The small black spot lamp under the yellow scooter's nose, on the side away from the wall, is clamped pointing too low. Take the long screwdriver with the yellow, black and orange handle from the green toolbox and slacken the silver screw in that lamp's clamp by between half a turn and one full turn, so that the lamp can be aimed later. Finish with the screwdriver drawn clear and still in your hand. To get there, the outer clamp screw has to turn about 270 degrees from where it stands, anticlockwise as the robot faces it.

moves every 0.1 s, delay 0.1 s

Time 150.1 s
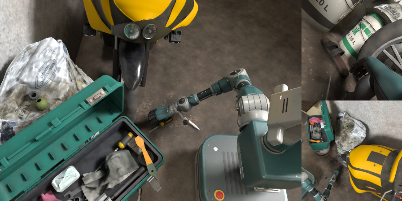C560 R506818399456590505417462459050t515515624i521579625m504579625r488580622l472582610e615741422

R512501505513471510500e507511490
R513502505513471510500
R513502504512471510500
R513501505512472510500
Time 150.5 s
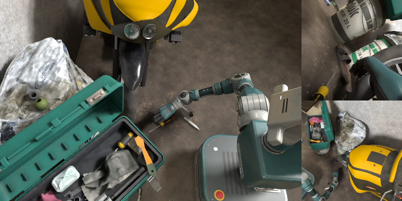C560 R512818402441581499452464420050t515515624i521579625m504579625r488580622l472582610e618745418

R514502505512472510500
R514503506512471511500
R513503506512471511500
R514505505512471511500
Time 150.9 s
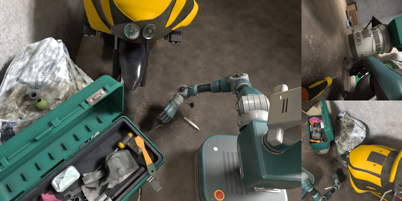C560 R516819403434574488487473405050t515515624i521579625m504579625r488580622l472582610e615745419

R515508505512471510500
R515512504512471510500
R515515503512471511500
R512513502509477508500
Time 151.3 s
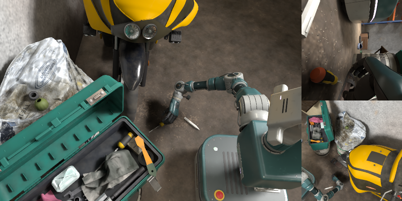C560 R523823405431566469534492406050t515515624i521579625m504579625r488580622l472582610e607745420

R506507501505488504500
hold
hold
hold
